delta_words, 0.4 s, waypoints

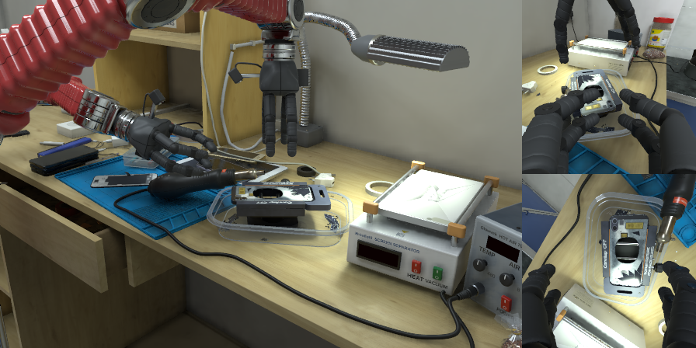R 35 298 913, 1 98 -17, -4 17 98, 126, tips 18 -74 147, 18 74 146, -18 74 147, -18 -74 146. L -106 337 932, 91 31 -28, -29 -2 -96, 24, tips 18 20 147, 18 -20 147, -18 -20 147, -18 20 147. Camera 472, 0 37 93, 100 -1 0

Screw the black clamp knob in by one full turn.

done
